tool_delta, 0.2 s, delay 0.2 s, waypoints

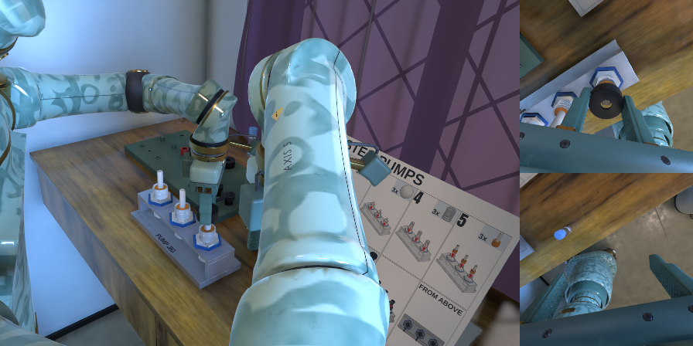R 46 331 359, 0 100 0, 39 0 -92, 110. L -59 478 676, 0 100 0, -7 0 -100, 41. Base. Camera 614, 4 50 87, 100 -8 0

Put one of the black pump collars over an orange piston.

R500500500 L500500511500500500490 B500500500
